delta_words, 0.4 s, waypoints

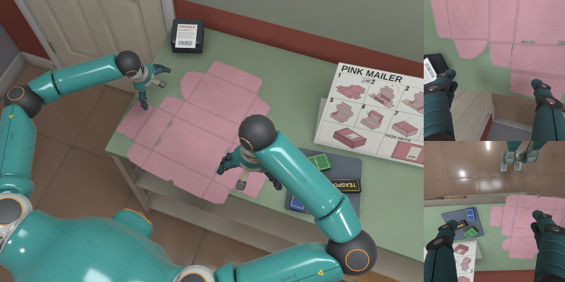R 74 910 349, 1 100 0, -94 1 35, 126, tips 0 -75 146, 12 74 147, -12 74 147. L -217 1111 751, 17 95 28, -46 33 -83, 126, tips 0 75 145, 12 -74 147, -12 -74 147. Base. Camera 1232, -2 90 44, 100 2 0

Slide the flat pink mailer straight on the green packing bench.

R left 1 L left 10 near 2 tipnear 2 ccw 1 tipleft 3 B500500500
